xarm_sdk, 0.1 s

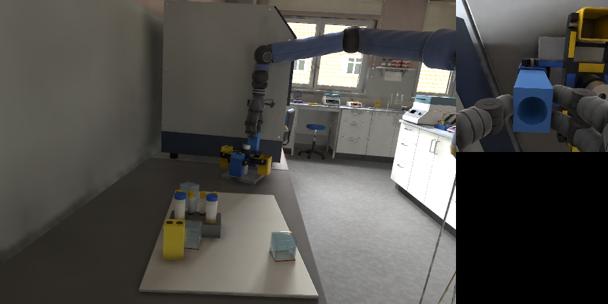R 709 -728 201, 2 0 -100, 48 88 1, 33, tips 0 -28 176, 15 27 178, -15 28 178. Base. Camera 922 786 463, -6 -97 -24, -100 4 7
arm.set_servo_cartesian([709.1, -727.9, 200.7, 179.6, 0.9, 151.5])
arm.set_gripper_position(184)
arm.move_thumb(0.0, -27.8, 176.1)
arm.move_index(15.2, 27.3, 178.0)
arm.move_middle(-15.2, 27.9, 177.8)
base.move(0.0, 0.0, 0.0)

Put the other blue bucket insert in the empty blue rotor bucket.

arm.set_servo_cartesian([708.8, -727.1, 190.0, 179.2, 0.5, 151.5])
arm.set_gripper_position(101)
arm.move_thumb(0.0, -14.3, 171.2)
arm.move_index(15.2, 15.7, 174.1)
arm.move_middle(-15.2, 17.2, 174.8)
